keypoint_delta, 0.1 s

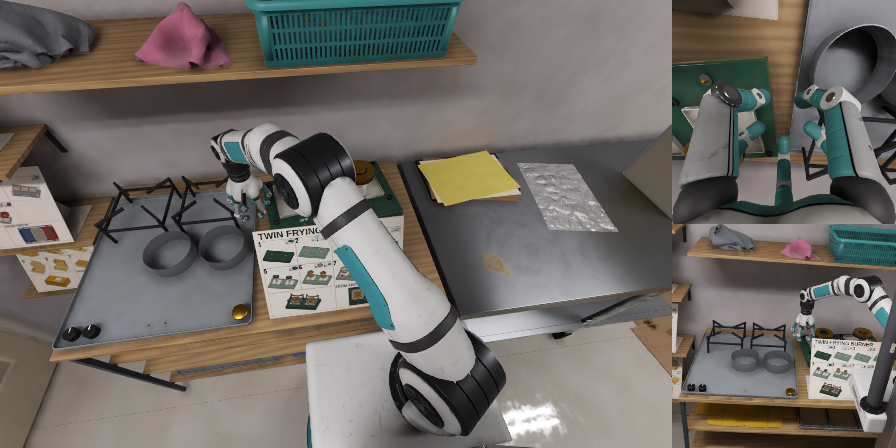R -268 718 587, 1 100 0, -75 0 66, 56, tips 0 -39 146, 32 -11 146, 21 28 146, -20 27 146, -32 -11 146. Base. Camera 896, 0 81 59, 100 0 0

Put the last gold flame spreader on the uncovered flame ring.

R470509460495500502501499496t500503500i500500500m499499500r501500500l501500499 B500500500
